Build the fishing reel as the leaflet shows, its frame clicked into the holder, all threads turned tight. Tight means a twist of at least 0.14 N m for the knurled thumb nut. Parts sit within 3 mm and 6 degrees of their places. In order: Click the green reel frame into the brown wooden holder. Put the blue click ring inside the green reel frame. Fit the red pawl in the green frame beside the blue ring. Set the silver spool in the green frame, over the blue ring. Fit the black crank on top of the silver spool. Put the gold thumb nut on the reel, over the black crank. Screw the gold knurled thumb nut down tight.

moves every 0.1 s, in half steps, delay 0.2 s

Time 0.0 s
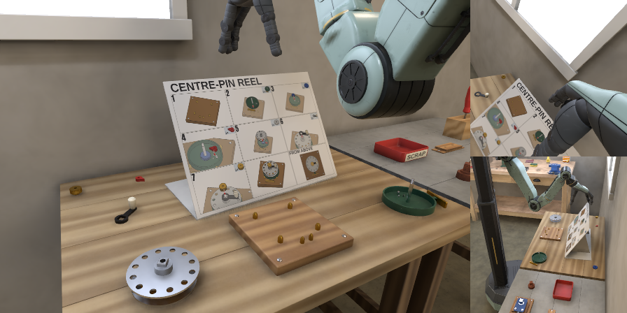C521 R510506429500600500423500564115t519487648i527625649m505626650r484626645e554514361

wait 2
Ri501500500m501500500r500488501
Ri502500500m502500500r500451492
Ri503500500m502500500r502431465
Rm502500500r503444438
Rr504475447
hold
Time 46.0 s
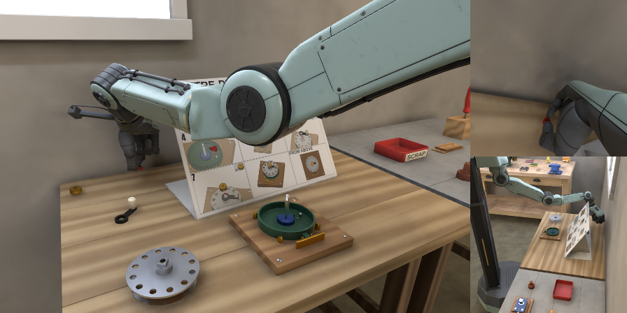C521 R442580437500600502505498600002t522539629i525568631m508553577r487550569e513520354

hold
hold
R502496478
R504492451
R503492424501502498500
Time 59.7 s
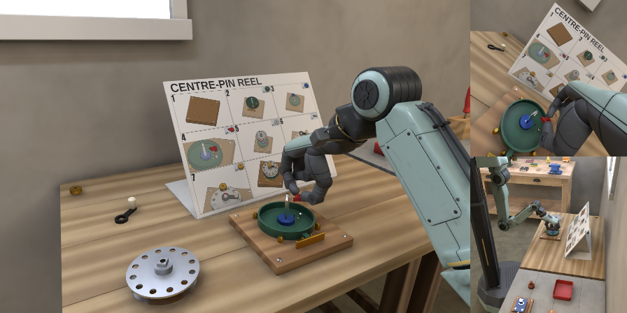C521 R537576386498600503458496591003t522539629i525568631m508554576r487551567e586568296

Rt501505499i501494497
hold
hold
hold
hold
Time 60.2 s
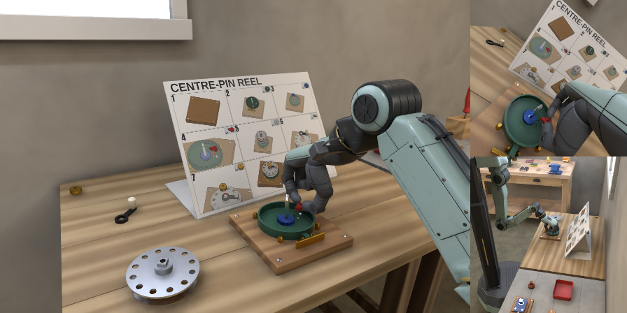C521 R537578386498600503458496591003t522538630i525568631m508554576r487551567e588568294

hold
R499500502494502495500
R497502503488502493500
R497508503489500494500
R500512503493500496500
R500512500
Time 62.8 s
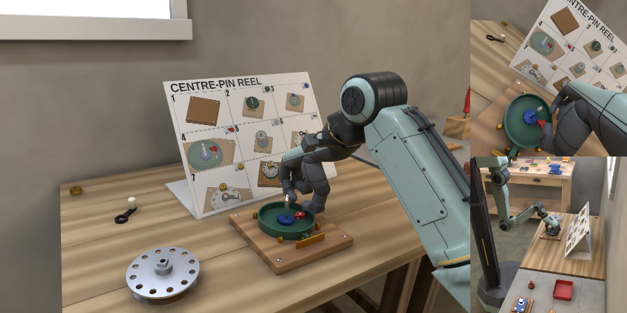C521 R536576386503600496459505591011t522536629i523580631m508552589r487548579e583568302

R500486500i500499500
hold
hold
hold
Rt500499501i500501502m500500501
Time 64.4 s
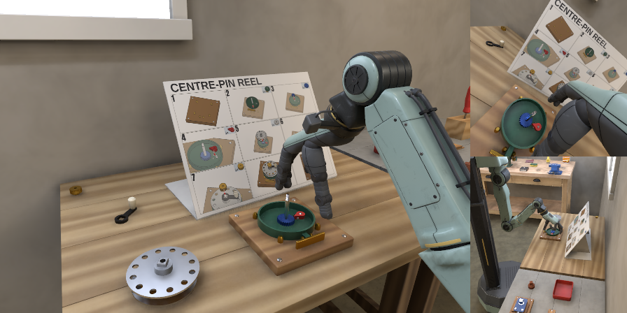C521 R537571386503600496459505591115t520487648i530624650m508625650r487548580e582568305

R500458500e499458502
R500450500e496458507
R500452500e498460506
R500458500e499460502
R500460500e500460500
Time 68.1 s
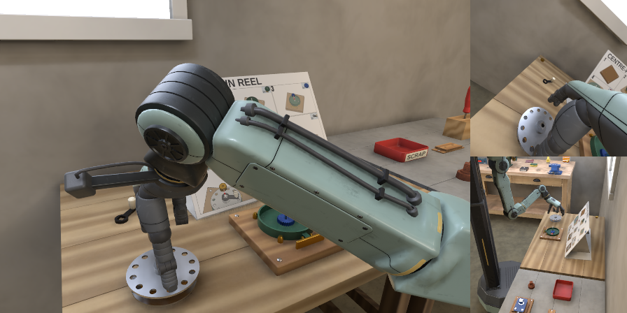C521 R476573346500600501461498592115t520487648i530624650m508626650r487548580e571545305

R500536500
R500536500
R500530500
R500518500
R500508500
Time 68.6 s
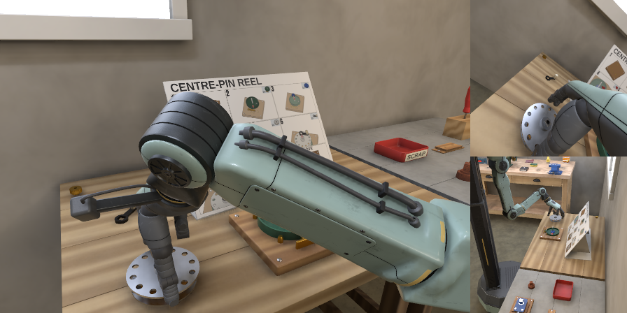C521 R476581346500600501461499592115t520487648i530624650m508626650r487548580e574545304

hold
hold
Rt500501500i501499500m500498500
Rt500504501i501496500m500495500
Rt500505501i500496500m500495500
Rt500508501i500502499m500495500
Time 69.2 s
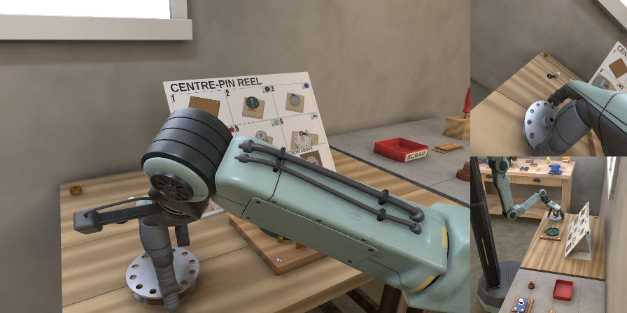C521 R476583346500600501461499592115t520488648i530622650m508625650r487548580e574545304

Rt500502500i500507498m500495500
Rm500495500
Rm500495500
Rt500506501i500502499m500499500
Rt500513502i500499500m500497500r500501498
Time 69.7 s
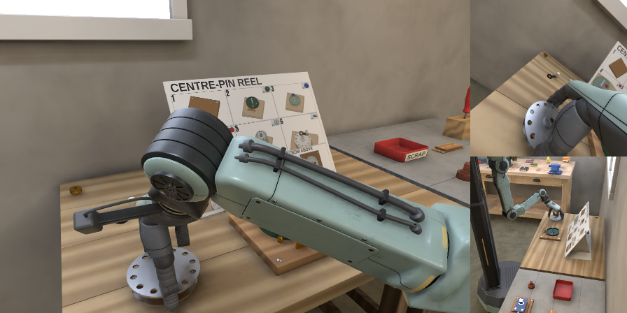C521 R476583346500600501461498592107t520492648i530620651m508617650r487548580e574545304

Rt500518503i500496501m500494501r500500496
Rt500517502m500492500
R500494500i500497501m500490500r500500497
R500488500r500500497
R500482500r500500497
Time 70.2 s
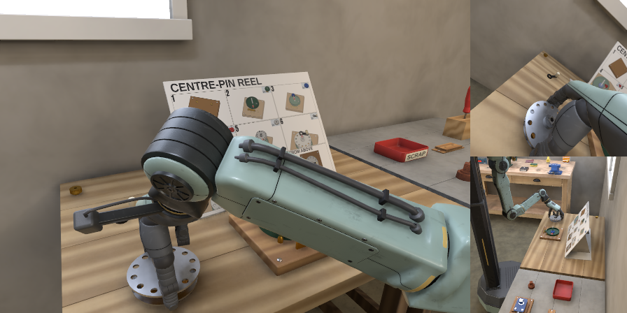C521 R476582346500600501461499592102t520496649i531618652m508617650r487548576e574545304

R500478500r500501497
R500472500t499515502r500501497
R500470500
R500476500r500501497
R500484500
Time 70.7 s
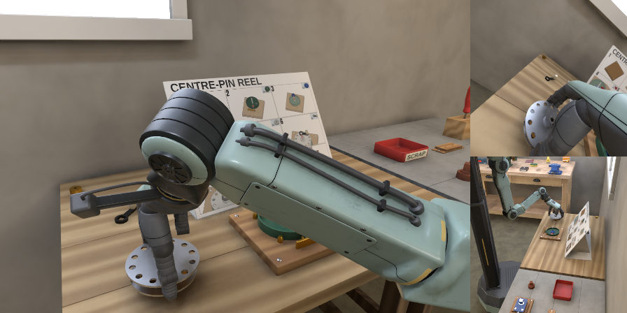C521 R476577346499600501462498592102t520496649i531618651m508617650r487549571e573545304

R499492502
Ri499496501r500502498
hold
hold
R516488508500498500500
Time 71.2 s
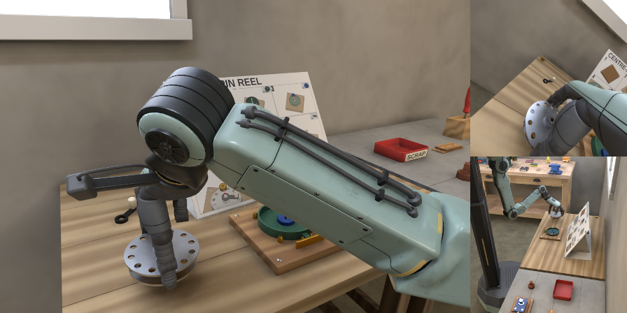C521 R476574347500600501461499592102t520496649i530618651m508617650r487552567e572545305

R536474522500492500500
R559464539502482501500
R577458548503474500500
R577460548501472498500
R572468545501472498500
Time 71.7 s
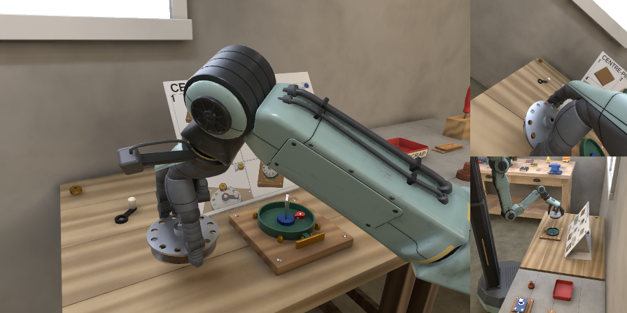C521 R486568353499600502452498588102t520496649i530618651m508617650r487552567e578546304

R568476543501474498500
R564480542500476500500
R560482540502478501500
R562488538503478500500
R562494538501478498500
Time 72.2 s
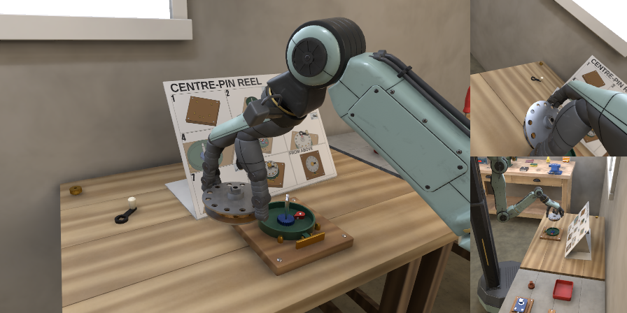C521 R507559366498600502430497571102t519496649i530618651m508617650r487552567e589545298

R559496539501480498500
R559500539501480498500
R559504539501482498500
R547504531501488498500
R530504520
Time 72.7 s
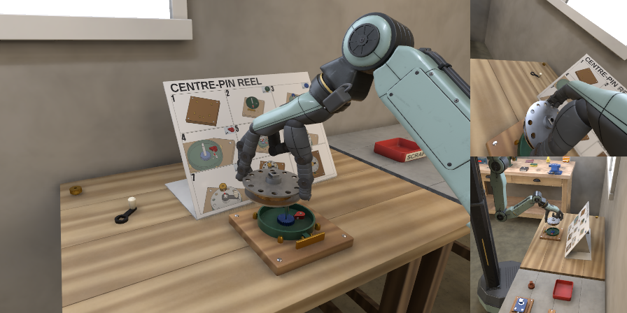C521 R524559377497600503417496556102t519496649i530618651m508617650r487552567e586545296

R516504508
R506502502
hold
R500498500
hold
hold
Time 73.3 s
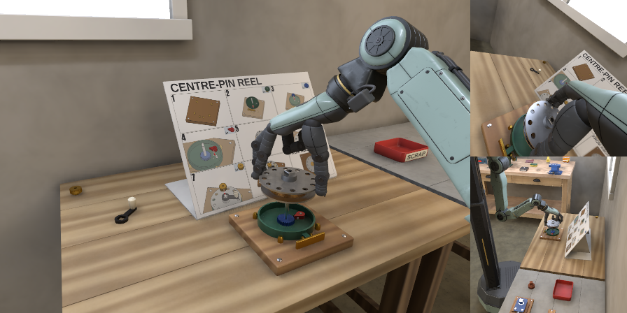C521 R528560380498600503416497554102t519496649i530618651m508617650r487552567e585545297

R500500500500498500500
hold
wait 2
Rt501514502
R498504499500502500500
R500518497
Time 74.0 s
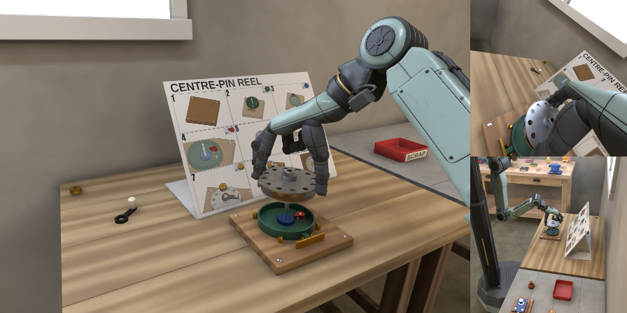C521 R528560380498600503415497553102t520496649i530618651m508617650r487552567e585545297

R501530498
R500536500
R500538500500500500500
R500538500
R500534500
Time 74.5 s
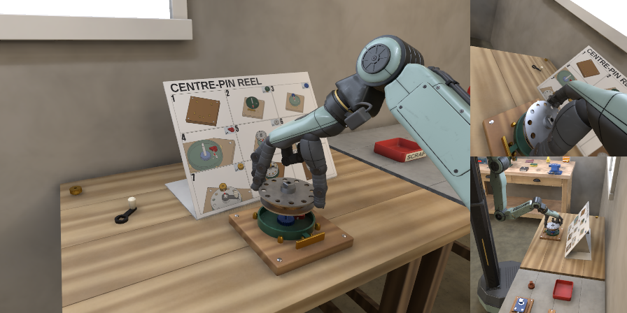C521 R528567380498600503416497554102t520496649i530618652m508617650r487552567e587545294

R500526500
R500518500t499515501
R500508500
hold
hold
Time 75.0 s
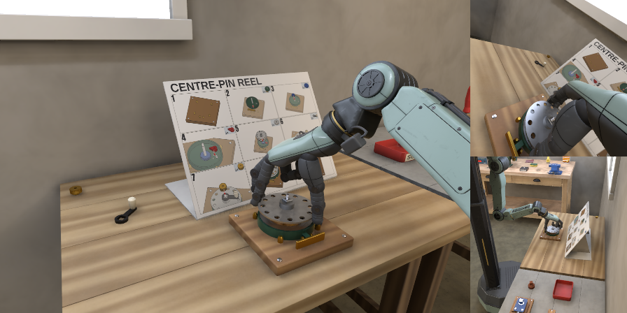C521 R528574380498600503416497554102t520496649i530618652m508617650r487552567e588545291

Rt500511502i500497501m500493501
Rt500504500i500499500m500498500
Rt500499500i500501500m500501500
hold
Ri500502500m500501500
Rt500500501m500501500
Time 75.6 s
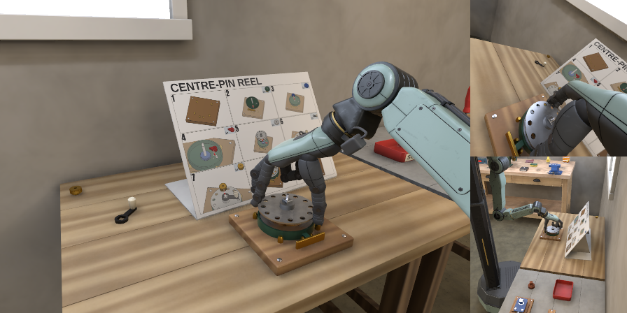C521 R528574380498600503416497554104t520494648i530617652m508617650r487552567e588545290

Rt500498501i500501500m500503500
Rt500493499i500503500m500507500r500498504
Ri500504499r500497507
Rt500496499i500504499r500497508
Ri500504499r500499507
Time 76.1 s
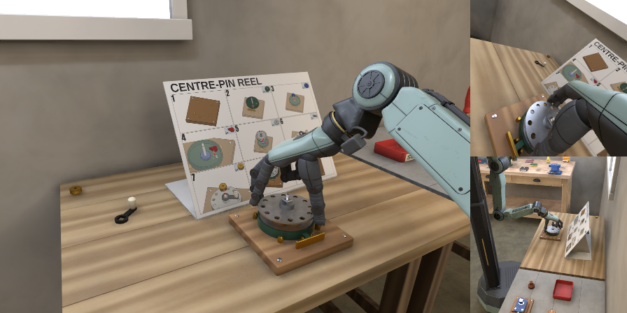C521 R528574380498600503416497554111t520491649i530620651m508622650r487551568e588545290

Rr500500505
Rr500500503
Rr500500502
R500498500
R500486500
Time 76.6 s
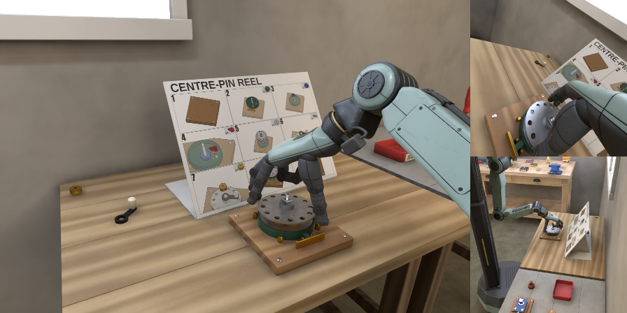C521 R528574380498600503416497554115t519487647i531625649m508625650r487549579e588545290

R500472500
R500470500
R500478500
R500488500
hold
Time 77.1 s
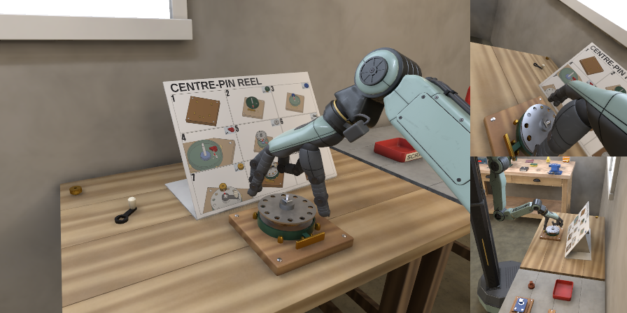C521 R528569380498600503416497554115t520487647i531625649m508625650r487549579e587545292

hold
R477490502t500502501i500497501m500499500
R452480504t500505502i500493501m500495500
R423472499t500508501i500490500m500492500
R402470489500502500500t500510501i500490500m500490500
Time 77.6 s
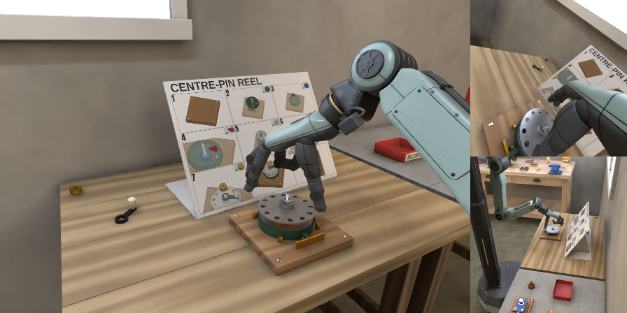C521 R523566380498600503416497554114t520489648i530621650m508624650r487549579e586545296

R391472484500504500500t500510500i500491500m500490500
R389478486t500510500i500491500m500489500
R389484493500502503500t500510500i500490500m500489500
R387490502499504504500t500510500i500490500m500489500
R388498513t500510500i500490500m500490500
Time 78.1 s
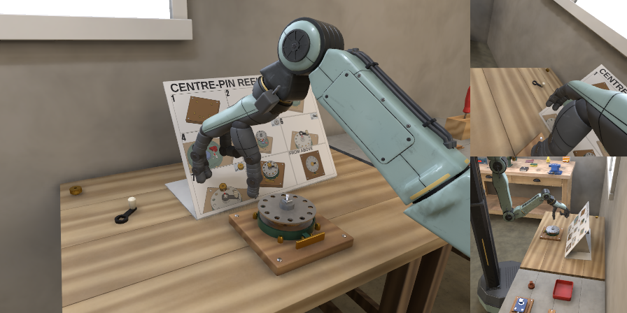C521 R497560377499600503417498556084t520504649i530606650m508608650r487549580e578545308

R390504526500502503500t500509500i500490500m500490500
R397512539t500509500i500489500m500490500
R401518550500504503500t500509500i500489500m500489500
R409528559t500509500i500494500m500489500
R421536564500502503500t500510500i500494500m500495500
